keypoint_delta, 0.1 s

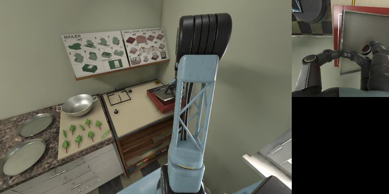R 241 573 707, 0 100 -2, -42 2 91, 0, tips 0 -10 157, 30 95 177, 0 11 160, -30 95 177. Camera 724, 0 63 78, 100 0 0

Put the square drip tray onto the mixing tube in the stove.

R503506495498501505494499513t500512492i500500500m500478484r500500500
